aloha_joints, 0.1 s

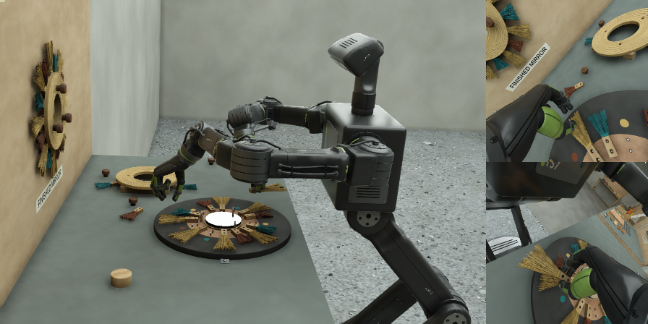R joints 77 55 -74 127 111 -71 -42, 295 -109 930, -1 -1 -100, -36 93 0, 11, tips 16 34 124, 24 60 125, 6 59 125, -10 42 56, -22 41 52. L joints 94 18 -96 90 62 -67 63, 553 -18 927, -1 0 -100, -96 28 1, 21, tips 15 -29 124, 23 -65 125, 7 -65 125, -10 -40 66, -21 -39 59. Torso joints 366. Base. Camera 464 1634 1580, -7 -95 -31, -100 5 6
[1.645, 0.315, -1.668, 1.577, 1.074, -1.163, 1.108, 0.21, 0.015, -0.029, 0.124, 0.023, -0.065, 0.125, 0.007, -0.065, 0.125, -0.010, -0.040, 0.066, -0.021, -0.039, 0.059, 1.342, 0.954, -1.296, 2.224, 1.940, -1.234, -0.726, 0.11, 0.016, 0.034, 0.124, 0.024, 0.060, 0.125, 0.006, 0.059, 0.125, -0.010, 0.042, 0.056, -0.022, 0.041, 0.052, 0.366, 0.000, 0.000, 0.000]

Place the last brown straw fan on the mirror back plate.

[1.616, 0.163, -1.648, 1.260, 1.159, -1.054, 0.849, 0.21, 0.015, -0.029, 0.124, 0.023, -0.065, 0.125, 0.007, -0.065, 0.125, -0.010, -0.041, 0.066, -0.021, -0.039, 0.059, 1.377, 0.803, -1.343, 2.258, 1.725, -1.106, -0.338, 0.00, 0.016, 0.049, 0.119, 0.023, 0.053, 0.123, 0.006, 0.051, 0.121, -0.010, 0.042, 0.056, -0.022, 0.042, 0.051, 0.365, 0.000, 0.000, 0.000]
